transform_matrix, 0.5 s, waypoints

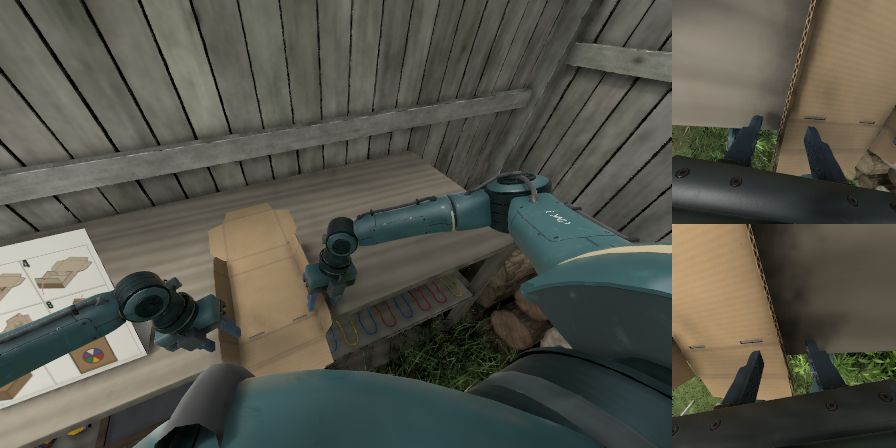R 391 -119 862, -6 26 -96, 0 -97 -26, 50. L 393 110 868, -5 -27 -96, 1 -96 27, 50. Base. Camera 105 -33 1407, 67 -29 -69, -39 -92 0
right matrix: 0.998 0.005 -0.055 0.391 0.019 -0.965 0.260 -0.119 -0.052 -0.260 -0.964 0.862; gripper: 0.050
left matrix: 0.999 0.005 -0.051 0.393 -0.009 -0.962 -0.272 0.110 -0.050 0.272 -0.961 0.868; gripper: 0.050
base: 0.000 0.000 0.000

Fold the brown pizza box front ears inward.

right matrix: 0.941 0.007 -0.339 0.330 0.074 -0.980 0.186 -0.119 -0.331 -0.200 -0.922 0.860
left matrix: 0.943 0.009 -0.332 0.333 -0.063 -0.977 -0.204 0.110 -0.326 0.214 -0.921 0.863
